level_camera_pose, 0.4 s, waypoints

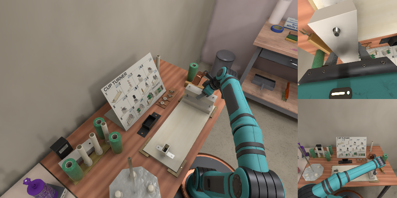R 330 827 758, -36 90 25, -57 0 -82, 56. Base. Camera 948, 1 76 65, 100 -2 0
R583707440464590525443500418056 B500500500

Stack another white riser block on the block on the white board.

R582716439464590525443500418046
